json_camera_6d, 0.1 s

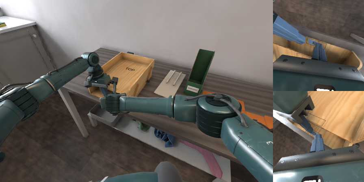R -118 41 646, -20 -1 98, 96 -20 20, 0. L -161 24 682, 21 79 58, -87 -12 48, 0. Base. Head 12 42. Camera 499, 0 -74 -67
{"right": {"position": [-0.118, 0.041, 0.646], "rotation": [-0.191, -0.981, -0.046, 0.961, -0.196, 0.195], "gripper": 0.000}, "left": {"position": [-0.161, 0.024, 0.682], "rotation": [-0.442, 0.603, -0.664, -0.872, -0.116, 0.476], "gripper": 0.000}, "base": [0.000, 0.000, 0.000], "head": [0.208, 0.731]}

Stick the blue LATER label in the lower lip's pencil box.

{"right": {"position": [-0.124, 0.039, 0.664], "rotation": [-0.198, -0.979, -0.041, 0.959, -0.202, 0.197], "gripper": 0.000}, "left": {"position": [-0.161, 0.024, 0.683], "rotation": [-0.442, 0.603, -0.664, -0.872, -0.116, 0.476], "gripper": 0.000}, "base": [0.000, 0.000, 0.000], "head": [0.207, 0.732]}
